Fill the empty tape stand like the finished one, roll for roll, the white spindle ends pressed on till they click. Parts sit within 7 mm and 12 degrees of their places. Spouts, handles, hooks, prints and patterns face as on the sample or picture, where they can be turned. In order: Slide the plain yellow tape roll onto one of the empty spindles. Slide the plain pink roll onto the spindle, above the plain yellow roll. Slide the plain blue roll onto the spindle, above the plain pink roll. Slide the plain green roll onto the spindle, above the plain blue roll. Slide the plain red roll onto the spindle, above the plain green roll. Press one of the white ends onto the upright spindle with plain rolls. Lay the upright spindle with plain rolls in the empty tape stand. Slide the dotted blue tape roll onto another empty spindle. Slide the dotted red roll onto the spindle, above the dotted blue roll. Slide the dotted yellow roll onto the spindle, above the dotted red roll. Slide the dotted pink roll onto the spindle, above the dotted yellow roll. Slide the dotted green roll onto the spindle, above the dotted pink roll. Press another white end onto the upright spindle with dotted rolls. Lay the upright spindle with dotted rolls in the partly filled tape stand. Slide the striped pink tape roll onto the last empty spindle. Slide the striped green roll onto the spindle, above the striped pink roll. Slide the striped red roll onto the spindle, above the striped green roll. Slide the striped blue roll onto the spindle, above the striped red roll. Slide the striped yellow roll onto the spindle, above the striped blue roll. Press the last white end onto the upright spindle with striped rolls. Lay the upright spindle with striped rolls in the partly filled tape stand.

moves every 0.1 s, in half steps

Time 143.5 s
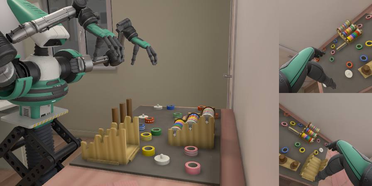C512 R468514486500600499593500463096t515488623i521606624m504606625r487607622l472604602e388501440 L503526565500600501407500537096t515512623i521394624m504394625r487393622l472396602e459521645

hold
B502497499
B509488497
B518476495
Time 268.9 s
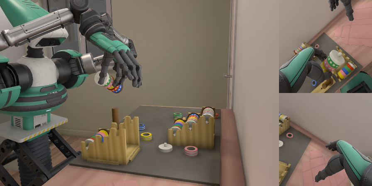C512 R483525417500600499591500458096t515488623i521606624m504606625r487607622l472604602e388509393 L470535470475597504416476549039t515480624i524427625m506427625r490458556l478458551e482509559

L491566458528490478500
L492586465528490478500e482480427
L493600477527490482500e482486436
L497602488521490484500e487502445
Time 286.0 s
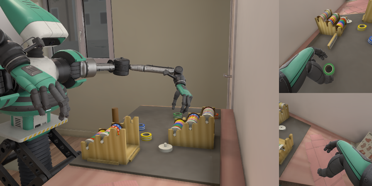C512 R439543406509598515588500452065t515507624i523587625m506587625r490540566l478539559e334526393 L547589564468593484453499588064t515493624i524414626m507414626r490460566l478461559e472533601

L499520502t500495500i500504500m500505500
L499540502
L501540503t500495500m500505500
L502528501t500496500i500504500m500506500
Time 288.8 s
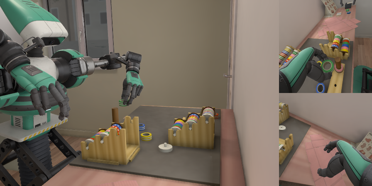C512 R439543406509598515588500452065t515507624i523587625m506587625r490540566l478539559e334526393 L478561508467594490467499594037t515481624i524429625m506429626r490458557l478458551e460525615

L447488454500504500500
L468504474
L485512490
L496504498497500501500
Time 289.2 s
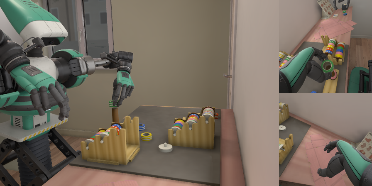C512 R439543405509598515588500452065t515507624i523587625m506587625r490540566l478539559e335526393 L470561501467594490469499595037t515481624i524429625m506429626r490458556l478458551e463524612

hold
hold
L500512500t501485497i499507498m500507498r500499500
L503528499t500495499i500503499m500502499
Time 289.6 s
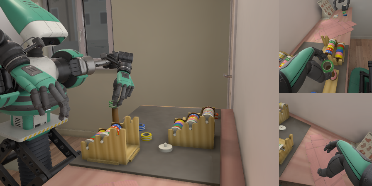C512 R439543406509598515588500452065t515507624i523587625m506587625r490540566l478539559e335526393 L470561501467594489469500595037t515481624i524429625m506429626r490458556l478458551e463525612

L503548499t500501500i500499500m500499500r500501500
L503564499t500501500i500499500m500499500r500501500
L500582500i500499500
L499586502
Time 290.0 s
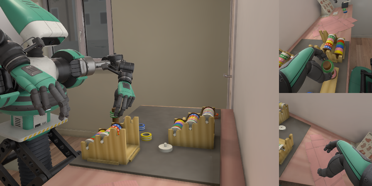C512 R439543406509598515588500452065t515507624i523587625m506587625r490540566l478539559e334526393 L470575501466594490469499595042t515484624i524427625m506428626r490458556l478458551e463528612

L499572502
L500550500
L500524500
L500508500
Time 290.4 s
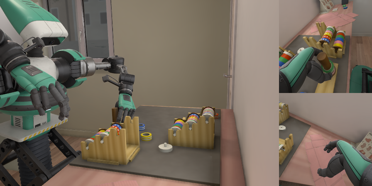C512 R439543406509598515588500452065t515507624i523587625m506587625r490540566l478539559e334526393 L470586501466594489469499595042t515484624i524427625m506428626r490458556l478458551e463531612

Lt500498500
hold
Lt500502500i500497500m500497500
L500498500t500508500i500490500m500488499r500501502l500500502
L500496500t501512500i500487500m500484499r500501506l501502505e502492496
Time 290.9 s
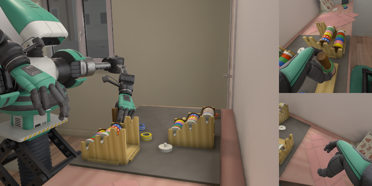C512 R439543406509598515588500452065t515507624i523587625m506587625r490540566l478539559e334526393 L470586501466594489469500595048t515486624i524423625m506423626r490459557l478458552e463531612

L500492500t500508500i500491500m500489500l500501503
L504486502t500502500m500496500l501502505
L516478508500494500500r500500502l500501504
L537468516501486498500m500501500r500500502l501501503
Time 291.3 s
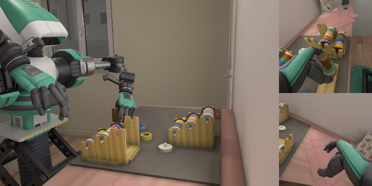C512 R439543405509598515588500452065t515507624i523587625m506587625r490540566l478539559e334526393 L472583501467594489468500595065t515493625i524414625m506413625r490459563l479461558e463529612

L564468529501476498500r500500502l500500502
L587474540500468500500r500500502
L597488547502464501500r500500502l500500501
L600498550503462499500
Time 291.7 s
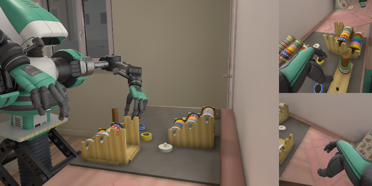C512 R439543406509598515588500452065t515507624i523587625m506587625r490540566l478539559e334526393 L488578508470594483449499586064t515493625i524414625m506414625r490459565l479461560e459529616

L601504549501462498500
L601506549501464498500
L599508548501464498500
L599508548503464499500
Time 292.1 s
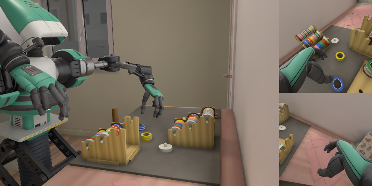C512 R439543406509598515588500452065t515507624i523587625m506587625r490540566l478539559e334526393 L509580518476594476428499569064t515493625i524414625m506414625r490459566l479461560e457529618

L599508548503462499500
L599508548501462498500
L597508547501462498500
L597506547501464498500e518492486
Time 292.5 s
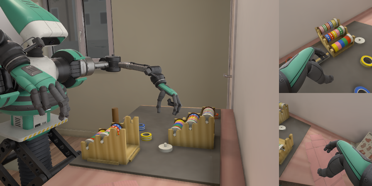C512 R439543406509598515588500452065t515507624i523587625m506587625r490540566l478539559e334526393 L530581528483594472412498548064t515493625i524414625m506414625r490459566l479461560e459530616

L599506548503464499500
L601506549503462499500
L597508547503462499500
L597508547502464496500
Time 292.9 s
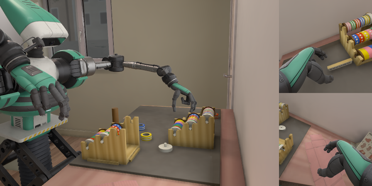C512 R439543405509598515588500452065t515507624i523587625m506587625r490540566l478539559e335527393 L551583538491595469403498523064t515493625i524414625m506414625r490459566l479461560e465528611

L598508545502464496500
L600508546501462498500
L600508546503462499500
L598508545503462499500
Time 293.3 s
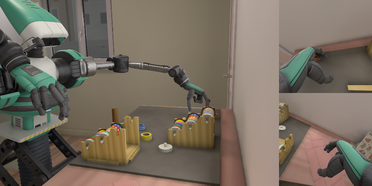C512 R439543406509598515588500452065t515507624i523587625m506587625r490540566l478539559e335527393 L572585547499595469400498497064t515493625i524414625m506414625r490459566l479461560e472529601

L599508543504464497500
L594508541504464497500
L569518531501470498500
L542524518501480498500
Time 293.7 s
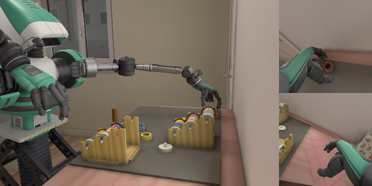C512 R439543405509598515588500452065t515507624i523587625m506587625r490540566l478539559e335527393 L590587556507595471404499473064t515493625i524414625m506414625r490459566l479461560e480532584

L520520510501490498500
L506508501
L501500498501498498500
hold
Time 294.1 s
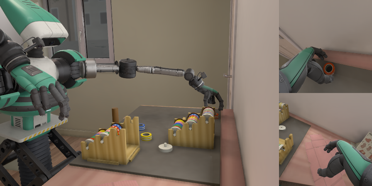C512 R439543406509598515588500452065t515507624i523587625m506587625r490540566l478539559e335527393 L593589557509595471405500469064t515493625i524414625m506414625r490459566l479461560e482534580

L500498500
L500502500t500498500i500503500m500503500
L499520502t500496500i500505500m500505500
L500538500t500496500i500505500m500505500
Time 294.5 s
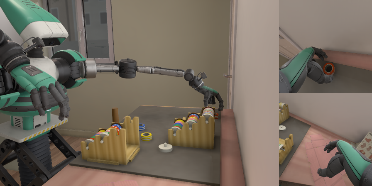C512 R439543406509598515588500452065t515507624i523587625m506587625r490540566l478539559e335527393 L593591557509595472405500469060t515491625i524417625m506416625r490459566l479461560e482534580

L500540500t500496500i500505500m500505500
L501528498t500496500i500505500m500505500
L499514502t500496500i500505500m500505500
Lt500496500i500505500m500505500
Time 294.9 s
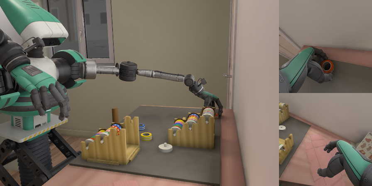C512 R439543406509598515588500452065t515507624i523587625m506587625r490540566l478539559e335527393 L593597557509595472405500469050t515487625i524422625m506422625r490459566l479461560e482537578

Lt500496500i500505500m500505500
L498498499502502501500t500496500i500505500m500505500
L489480495500506500500t500495500i500505500m500505500e497478525
L477460489500512500500t500501500i499500500m500505500
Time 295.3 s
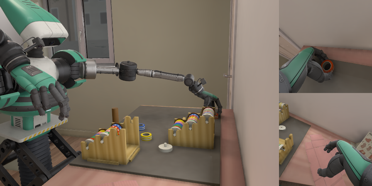C512 R439543405509598515588500452065t515507624i523587625m506587625r490540566l478539559e335527393 L592596556509596472404500470041t515484625i524427626m506427625r490459566l479461560e482536579

L446454478500522500500t500498500i499502500m500501500
L420462464500530500500t501490499i499505499m500503499r500500499l500500499
L403468458499536502500t501482497i500508498m500505498r500500497l500500497
L398470453499538502500t501479496i499510498m500508497l501500497
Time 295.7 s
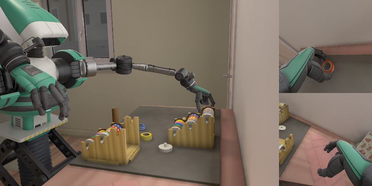C512 R439543406509598515588500452065t515507624i523587625m506587625r490540566l478539559e335527393 L578588550504596471401500489039t515482625i524428625m506428625r490459565l478461559e475530597

L397470451499538502500r500500497
L397470451499538502500t502480496i499512498m500510497r500500497l501499498
L399470451499538502500l501500498
L398470453499538502500r500500497l500500498
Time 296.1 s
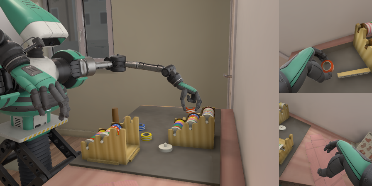C512 R439543406509598515588500452065t515507624i523587625m506587625r490540566l478539559e335527393 L556582540496596471401500515038t515482625i524429626m506429625r490460561l479460556e466529609

L398470453499540502500m500509497l500500498
L399470451499540502500r500499497l500500498
L399470451499538502500
L399470451499538502500r499499498l500499498
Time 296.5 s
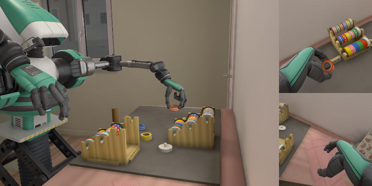C512 R439543406509598515588500452065t515507624i523587625m506587625r490540566l478539559e335527393 L535576531488596473409500541038t515482625i524429626m506429625r491459558l479460553e460528615

L397470451499538502500
L397470451500538500500
L399470451500538500500r500499499l500499499e492492507
L399470451499538502500e499488502
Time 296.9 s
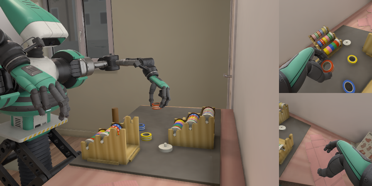C512 R439543406509598515588500452065t515507624i523587625m506587625r490540566l478539559e335526393 L514570521482596478422500563038t515482625i525429626m506429625r490458557l478459552e456528618

L399470451499538502500
L397472451501538503500
L397470451501538503500
L399470451499538502500t503479495i498511497r500499499
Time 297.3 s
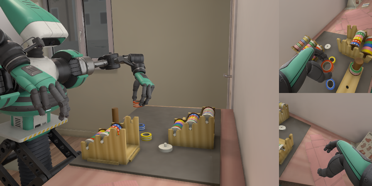C512 R439543406509598515588500452065t515507624i523587625m506587625r490540566l478539559e335527393 L492564511475596484442499581038t515482625i525429626m506429625r490458556l478458551e457526617

L399470451500538500500
L403474453500538500500
L422488463499530502500
L450506476499522502500
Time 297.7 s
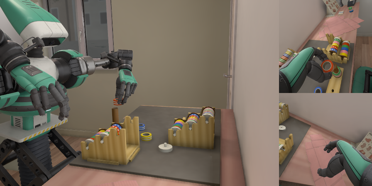C512 R439543405509598515588500452065t515507624i523587625m506587625r490540566l478539559e335527393 L473560503472596490464499593038t516482624i524429625m506429625r490457556l478458551e462524613

L477510489499512502500
hold
L500500500
hold
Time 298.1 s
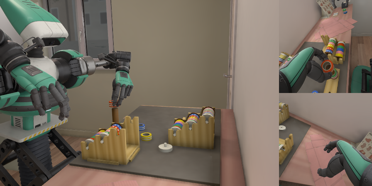C512 R439543406509598515588500452065t515507624i523587625m506587625r490540566l478539559e335527393 L470561501471595492469499595038t516482624i524429625m506429625r490457556l478458551e463524612

Lt502484497i499509498m500507498
L501510498t501494499i499503499m500503499
L502522496t500501500i500499500m500499500
L501536498i500499500
L500546500m500499500e499504502
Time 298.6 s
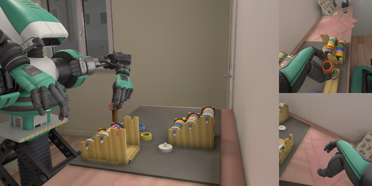C512 R439543406509598515588500452065t515507624i523587625m506587625r490540566l478539559e335527393 L470565501471595492469499595041t516484625i524427626m506428625r490457556l478458551e463525612

L500560500t500499500
L502568501
L500562500
L500544500
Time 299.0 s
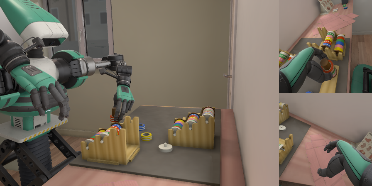C512 R439543405509598515588500452065t515507624i523587625m506587625r490540566l478539559e335527393 L470578501471595492469499595042t516484625i524427626m507427625r490457556l478458551e464528612

L500522500501500498500
hold
L500500500t500498500
hold
Lt500501500i500498500m500498500
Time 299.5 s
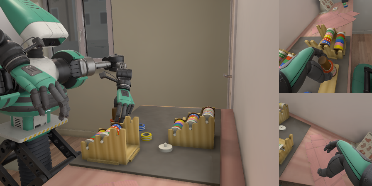C512 R439543406509598515588500452065t515507624i523587625m506587625r490540566l478539559e335527393 L470581501472596492469499595042t516484625i524427626m507427625r490457556l478458551e464528611

Lt500507500i499489500m500490500r500501504l500501503
L500496500t499512499i499484499m500485499r500501503
L500492500t499508500i500489500m500489500r500502507l501502506
L501488503t500503500i500496500r500501504
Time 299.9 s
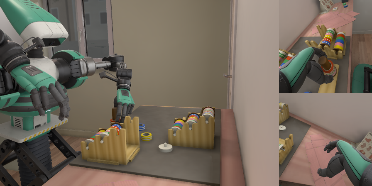C512 R439543406509598515588500452065t515507624i523587625m506587625r490540566l478539559e335527393 L470581501471596492469499595065t515494624i523413625m507414625r490459560l478460555e464528611

L513486511500502500500i500501500l500500503
L529484523500506500500t500499500m500501500r500500502l500500502
L549490541500508500500m500501500l500500502
L563502557499510502500r500500502
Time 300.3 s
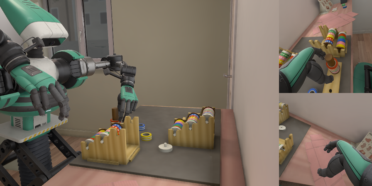C512 R439543405509598515588500452065t515507624i523587625m506587625r490540566l478539559e335527393 L476578505471596493472499596064t515493624i524414625m507414625r490459564l478461559e461528614

L572510568499512502500r500500502
L573516570500514500500
L568524566501514498500r500501501
L561536558500512500500
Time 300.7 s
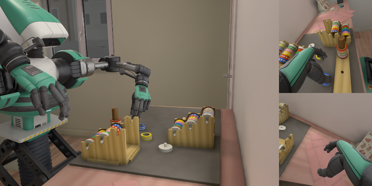C512 R439543406509598515588500452065t515507624i523587625m506587625r490540566l478539559e335527393 L489580518470595495480499598064t515493624i524414625m507414625r490459565l478461559e458530617

L539542539500510500500
L518542518
L505528504e508496493
Le504492495
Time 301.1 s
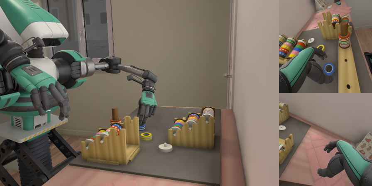C512 R439543406509598515588500452065t515507624i523587625m506587625r490540566l478539559e335527393 L496589524469595496486499599064t515493624i524414625m507414625r490460566l478461559e459531616

hold
hold
L500520500t500498500i500503500m500502500
L502540501500502500500t500495500i500505500m500505500
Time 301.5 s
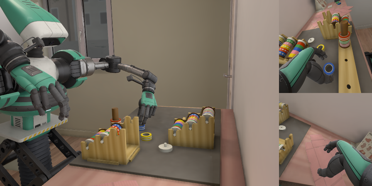C512 R439543406509598515588500452065t515507624i523587625m506587625r490540566l478539559e335527393 L496590524470595496486499599064t515493624i523414625m507414625r490460566l478461559e459530616

L499542502i500505500
L500528500t500495500i500505500m500505500
L500512500t500496500i500505500m500505500
Lt500496500i500505500m500505500
